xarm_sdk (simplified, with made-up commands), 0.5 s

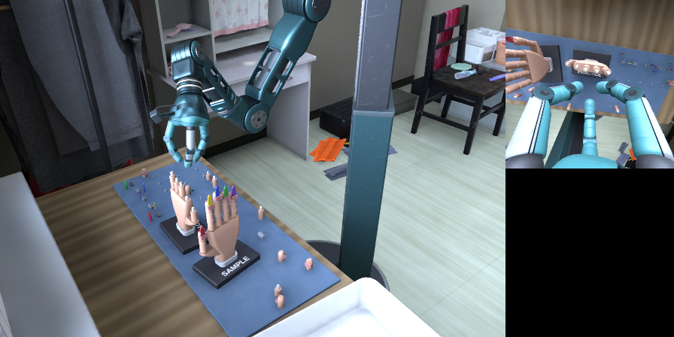R 324 388 230, 11 16 -98, 43 -90 -10, 25, tips 0 -21 152, 18 10 152, -18 11 152. Base. Camera -41 1267 783, 19 -82 -53, -98 -20 -4
arm.set_servo_cartesian([323.9, 388.0, 230.2, -174.0, -9.7, 24.4])
arm.set_gripper_position(144)
arm.move_thumb(0.0, -21.0, 152.2)
arm.move_index(17.6, 10.1, 151.8)
arm.move_middle(-18.4, 10.6, 151.7)
base.move(0.0, 0.0, 0.0)

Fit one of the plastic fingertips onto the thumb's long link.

arm.set_servo_cartesian([205.8, 389.1, 213.0, -172.6, -20.7, 51.5])
arm.set_gripper_position(156)
arm.move_thumb(0.0, -21.7, 152.2)
arm.move_index(19.1, 10.9, 152.8)
arm.move_middle(-18.6, 11.0, 152.2)
base.move(-0.1, 0.0, 0.0)
